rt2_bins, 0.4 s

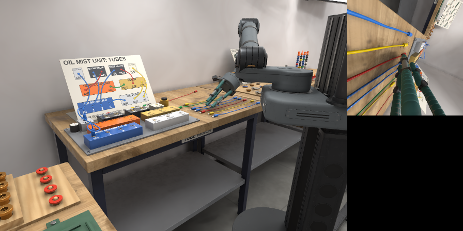R 384 -164 862, 49 72 -50, -57 70 44, 28. Base. Camera 253 963 1184, 26 -91 -33, -96 -28 0

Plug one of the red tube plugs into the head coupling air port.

0 140 150 117 128 128 129 199 128 128 128
